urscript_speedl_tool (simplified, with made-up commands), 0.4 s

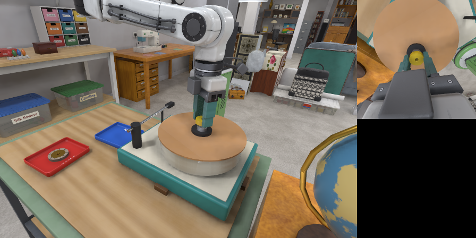R 74 236 446, 0 100 0, -41 0 91, 37. Base. Camera 1208, 2 47 88, 100 -4 0

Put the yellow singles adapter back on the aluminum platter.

speedl(in_tool([0.000, 0.001, 0.022, 0.01, 0.01, 0.00]), a=5)
rq_move(109)
set_base([0.000, 0.000, 0.000])
